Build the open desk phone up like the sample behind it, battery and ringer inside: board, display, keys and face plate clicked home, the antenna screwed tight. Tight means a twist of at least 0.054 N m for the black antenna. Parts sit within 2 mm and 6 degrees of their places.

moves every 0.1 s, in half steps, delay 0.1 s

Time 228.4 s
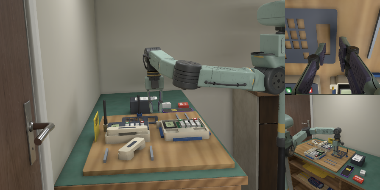C511 R510593659501600499600499502026e538545574

hold
R500514500
R503528499
R504538497
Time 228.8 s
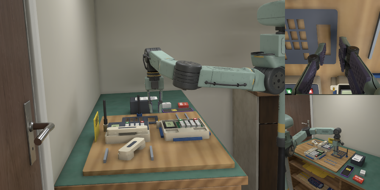C511 R510594659500600500600500503026e538545574

R503538499
R500528500
R500518500
hold
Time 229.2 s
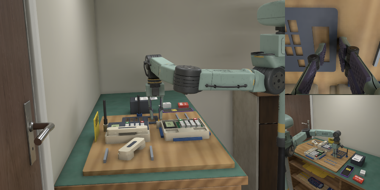C511 R511601659500600500600500503026e538549573

R500502500500500500474
R500500500
hold
hold
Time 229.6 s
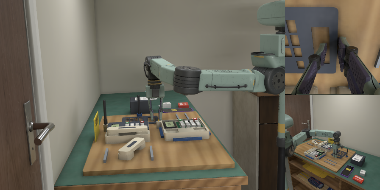C511 R511602658500600500600500503017e538549573

hold
hold
hold
hold
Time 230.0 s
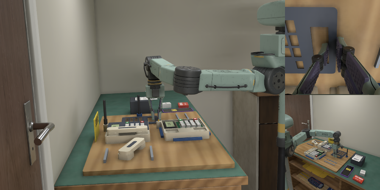C511 R511602658500600500600500503015e538549573

hold
hold
R500486500
R500470500
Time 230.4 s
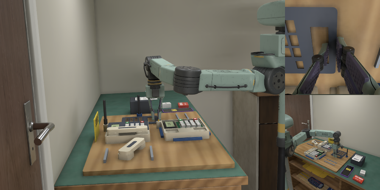C511 R511602658500600500600500503014e538549573

R501452494500494500500
R502442486500480500500
R504446473500452500500
R506462461500426500500e518480467
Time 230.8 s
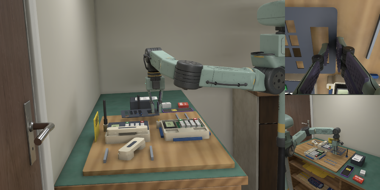C511 R511591657500600500599500513014e539544572

R506478452500412500500
R507490452500410500500
R506496454500410500500
R506498456498410499500
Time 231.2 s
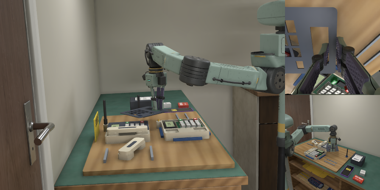C511 R512587647499600500571500570014e543540564

R507500457499410497500
R506500456500408500500
R505500458500412500500
R507500459500410500500
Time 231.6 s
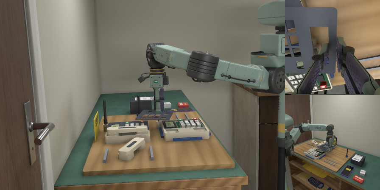C511 R514587636500600500504500600014e551534554

R507500459498410499500
R507500459498410499500e532482471
R506500456500408500500
R506500454500408500500
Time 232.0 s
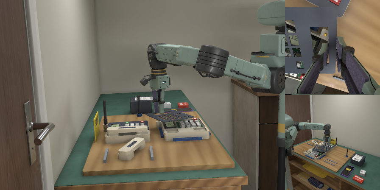C511 R515587629500600500448500585014e556531550

R506498454498410499500
R507500452498412499500e532498471
R507506452500414500500e530516466
R507512452500420500500e533508469
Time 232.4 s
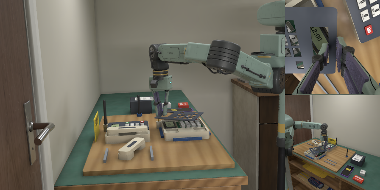C511 R516587618500600500406500535014e564527543

R505518462500442500500
R503522475500468500500
R502516487499486497500
hold
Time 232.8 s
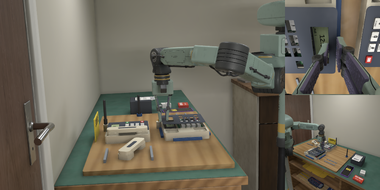C511 R517591611500600500400500498014e570529538

R500500500500500500500
hold
hold
R499506502
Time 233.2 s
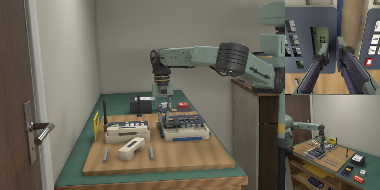C511 R517592611500600500400500498014e570529538

R501512503
R501512503500498500500
R500506500
R497504501
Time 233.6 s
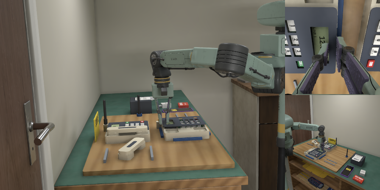C511 R517594611500600500400500497014e569529538

R497504501
R498504499
R500502496
R502502496
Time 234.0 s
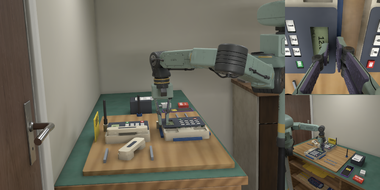C511 R517594611501600500400501497014e569530538

R504502500
hold
R501500503
R498500504
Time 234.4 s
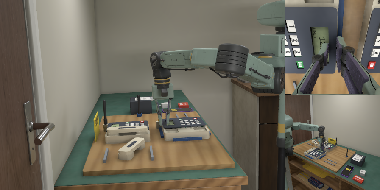C511 R517595611500600500400500497014e569530538

R497500501
R498502499502500501500
hold
hold
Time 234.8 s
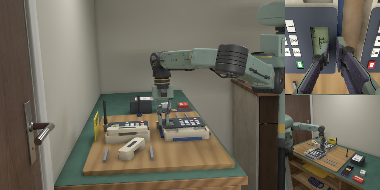C511 R517595611500600500400500497014e569530538

R500502500500500500510
R500502500500500500505
hold
hold
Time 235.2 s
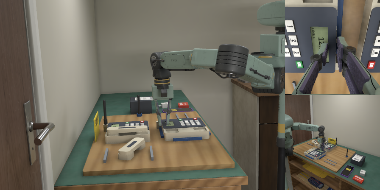C511 R517595611500600500400500497019e569530538

hold
hold
R500494500
R503488499500500500481
R513484500
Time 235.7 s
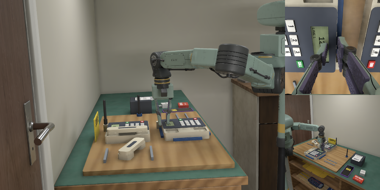C511 R517594611500600500400500497019e570529538

R529486500
R548492501
R559500502
R548510501
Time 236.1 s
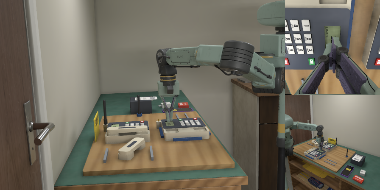C511 R525592611500600500400500497000e573528536

R527516500
R511518501
R504514500
R502510501
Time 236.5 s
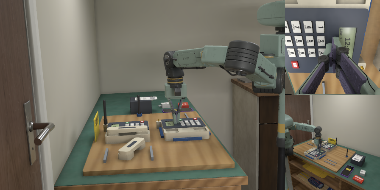C511 R530595611500600500400500497000e576528534

R500512500
R500516500
R500518500
R500520500
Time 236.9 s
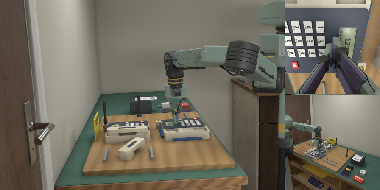C511 R530595611500600500400500497000e576528534

R500524500
R500526500
R500528500
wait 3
R500522500e495516497
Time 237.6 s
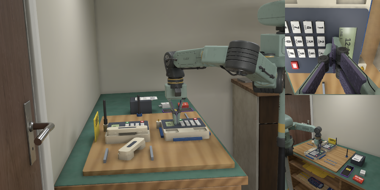C511 R530595611499600500400499497000e576528534

R500514500
R500500500
R499482502500500500522
R498450504500500500500
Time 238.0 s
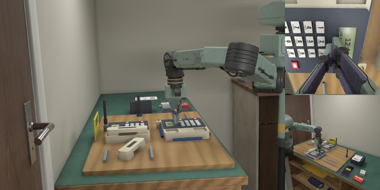C511 R530595611500600500400500497000e576528534

R496422509
R483410530
R469412556
R453444584e422482569
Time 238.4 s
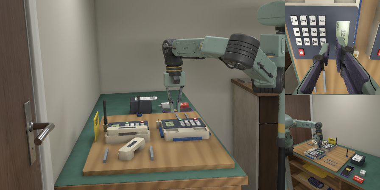C511 R528578616500600500400500497021e573519540

R442480601e397518581
R435500613e396518596
R435502613e416504601
R436500615e427498609
